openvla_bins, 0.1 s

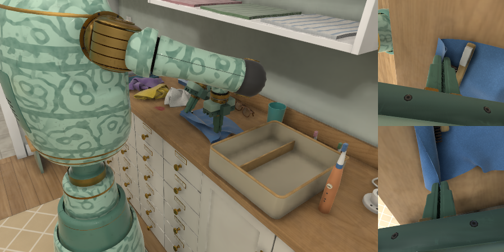R 107 11 1098, -2 87 50, 84 -26 48, 2. L -5 -67 1267, -47 86 20, 74 26 62, 2. Base. Camera 600, 3 -87 -49

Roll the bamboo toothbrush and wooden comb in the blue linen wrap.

128 128 128 128 128 128 7 128 128 128 128 128 128 7 128 128 128
